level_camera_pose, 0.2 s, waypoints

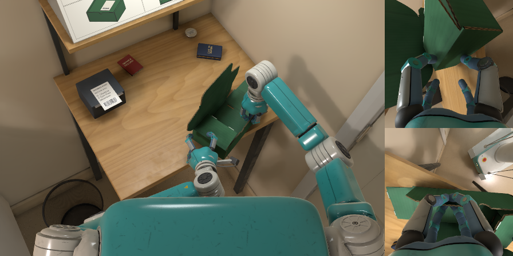R 262 1118 688, 7 100 -3, -97 6 -22, 2, tips 0 -7 123, 6 0 123, 0 9 122, -7 0 122. L 93 1119 590, -6 49 87, 77 57 -27, 62, tips 0 38 123, 38 0 123, 0 -37 123, -38 0 123. Base. Camera 2031, 5 87 50, 100 -6 0
R566779422507600497403506478002t500500500i500500500m500500500r500500500 L523780397494549587577557473062t500500500i500500500m500500500r500500500 B500500500

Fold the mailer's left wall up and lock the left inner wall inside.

R565781422508600496403507477000t500525481i467500470m500468471r530500472 L525781397501553585570560462062i486500497r501500500
